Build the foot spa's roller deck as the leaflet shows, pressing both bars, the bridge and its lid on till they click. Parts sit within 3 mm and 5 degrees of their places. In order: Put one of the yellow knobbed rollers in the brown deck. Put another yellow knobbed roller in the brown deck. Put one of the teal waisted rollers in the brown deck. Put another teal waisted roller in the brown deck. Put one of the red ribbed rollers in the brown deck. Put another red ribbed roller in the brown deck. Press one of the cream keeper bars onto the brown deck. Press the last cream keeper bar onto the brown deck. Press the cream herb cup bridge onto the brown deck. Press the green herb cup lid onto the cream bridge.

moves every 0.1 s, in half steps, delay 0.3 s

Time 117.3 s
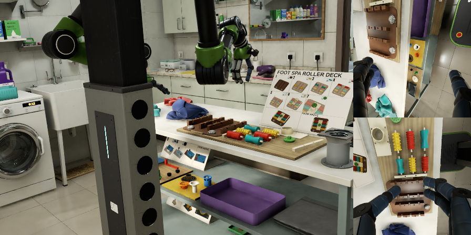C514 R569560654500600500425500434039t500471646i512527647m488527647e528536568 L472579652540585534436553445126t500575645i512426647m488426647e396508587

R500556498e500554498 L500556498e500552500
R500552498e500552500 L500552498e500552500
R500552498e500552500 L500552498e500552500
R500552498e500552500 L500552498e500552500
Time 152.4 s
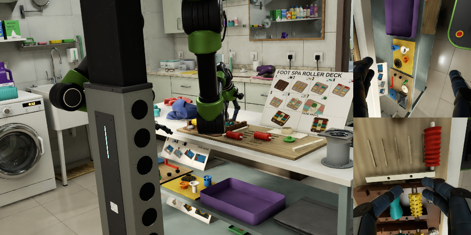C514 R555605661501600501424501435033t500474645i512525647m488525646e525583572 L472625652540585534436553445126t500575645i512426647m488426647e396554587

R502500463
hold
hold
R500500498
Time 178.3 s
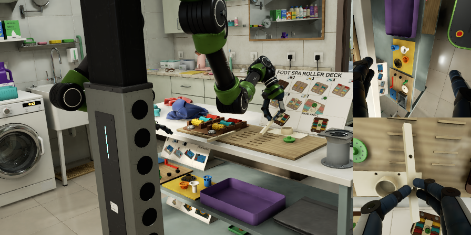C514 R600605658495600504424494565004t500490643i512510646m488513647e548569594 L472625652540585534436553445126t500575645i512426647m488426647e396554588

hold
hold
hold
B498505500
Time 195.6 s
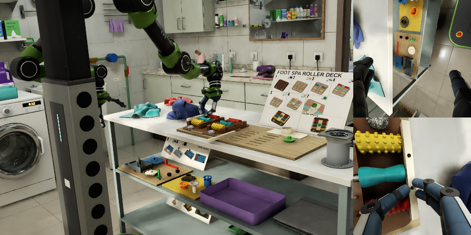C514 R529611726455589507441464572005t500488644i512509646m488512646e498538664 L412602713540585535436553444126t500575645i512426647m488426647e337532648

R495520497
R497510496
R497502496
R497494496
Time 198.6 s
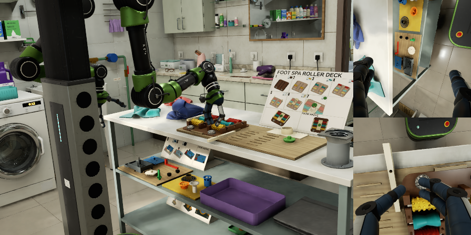C514 R536607659494600502436495576021t500480645i512519647m488519646e466563613 L412602713540585535436553444126t500575645i512426647m488426647e337532648

hold
hold
hold
hold
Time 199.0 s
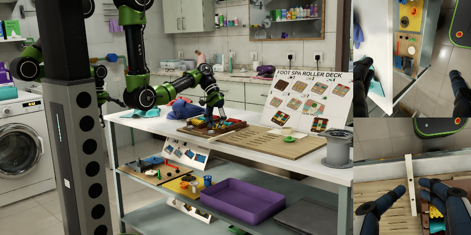C514 R537607649499600500436499577021t500480645i512519647m488519646e460563608 L412602713540585535436553444126t500575645i512426647m488426647e337532648

hold
R498500502
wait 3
R502520500
R504538499
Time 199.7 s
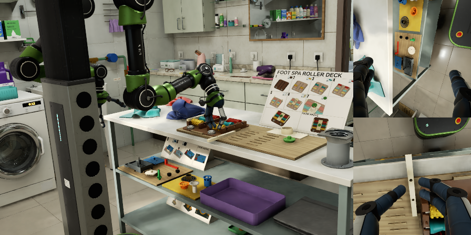C514 R537608649499600500436500577021t500480645i512519647m488519646e460563608 L412602713540585535436553444126t500575645i512426647m488426647e337532648

R504552499
R502552500
R500544500
R500534500
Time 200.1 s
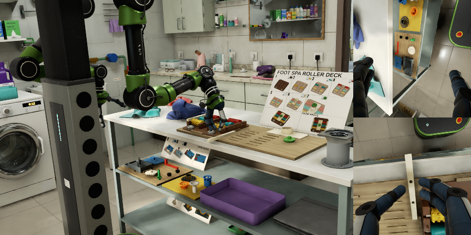C514 R537611649499600500436500577021t500480645i512519647m488519646e460563608 L412602713540585535436553444126t500575645i512426647m488426647e337532648

R500520500
hold
hold
hold
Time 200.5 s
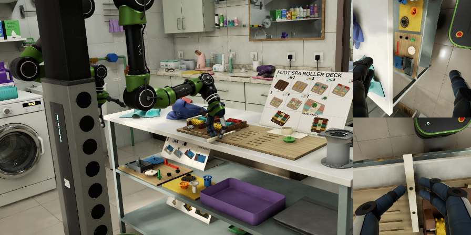C514 R537619649499600500436500577021t500480645i512519647m488519646e460563608 L412602713540585535436553444126t500575645i512426647m488426647e337532648

Rt500504500i500495500m500495500
R500498498
Rt500504500i500495500
Rt500504500i500495500m500495500
Rt500504500i500495500m500495500
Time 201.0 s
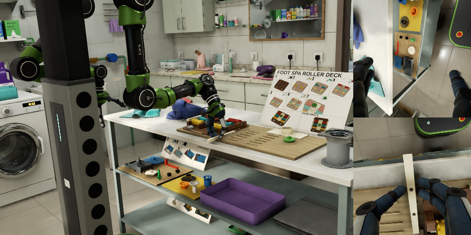C514 R537619649500600500436500577018t500482645i512517647m488517647e460563608 L412602713540585535436553444126t500575645i512426647m488426647e337532648

Rt500499500i500498500m500495500
Rt500505498i500496498m500497498
Rt500515493i500489495m500490495
Rt500524488i500483492m500484492
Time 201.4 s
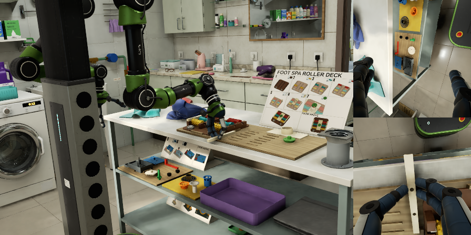C514 R537619649499600500436500577011t500485646i512513647m488513647e460563608 L412602713540585535436553444126t500575645i512426647m488426647e337532648

Rt500524488i500482492m500482492
Ri500481491
hold
Rt500521489m500482491
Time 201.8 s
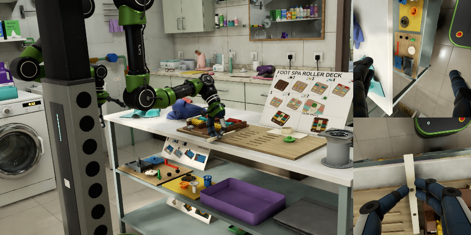C514 R537619649499600500436500577007t500487644i512512646m488512646e460563608 L412602713540585535436553444126t500575645i512426647m488426647e337532648

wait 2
R498476500
R501450504
R510424515502500500500
R523416531
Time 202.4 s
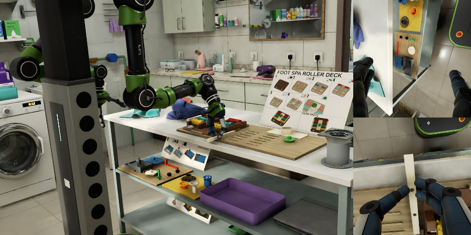C514 R537619649499600500436500577007t500487644i512512646m488512646e460563608 L412602713540585535436553444126t500575645i512426647m488426647e337532648

R544436560505498503500
R562466583505498505500
R570490592507498505500
R565498587507500505500
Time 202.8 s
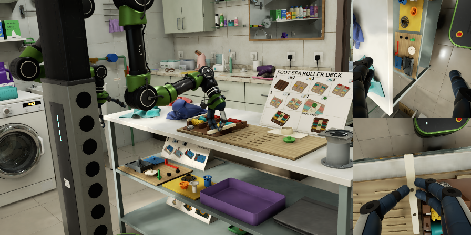C514 R539609651500600501436499577007t500487644i512512646m488512646e462563610 L412602713540585535436553444126t500575645i512426647m488426647e337532648

R552500571
R539500554505500503500
R524500533
hold
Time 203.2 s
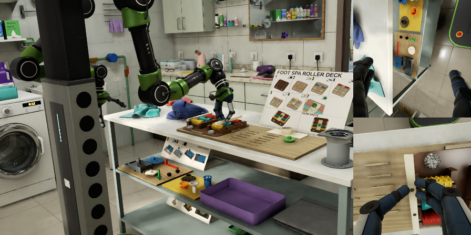C514 R549605665497600504436495576007t500487644i512512646m488512646e475561621 L412602713540585535436553444126t500575645i512426647m488426647e337532648

hold
hold
hold
hold
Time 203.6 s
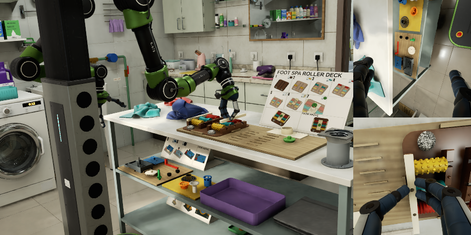C514 R555605673495600505436493576007t500487644i512512646m488512646e482559627 L412602713540585535436553444126t500575645i512426647m488426647e337532648

R498510498
R498520498
R498526498
R500524500498498500500
R498518500
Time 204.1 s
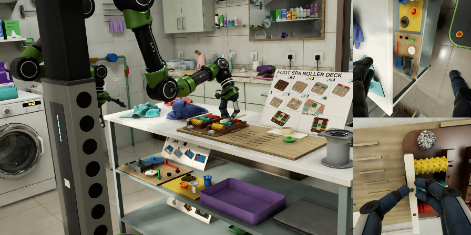C514 R555606673495600506436493576007t500487644i512512646m488512646e482559627 L412602713540585535436553444126t500575645i512426647m488426647e337532648

R498512500
hold
R500504498
hold
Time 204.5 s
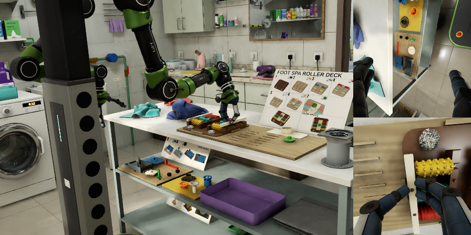C514 R555610673495600505435493576007t500487644i512512646m488512646e481559627 L412602713540585535436553444126t500575645i512426647m488426647e337532648

hold
hold
Rt500518492i500483493m500484493
R498500498t500508497i500493497m500493497
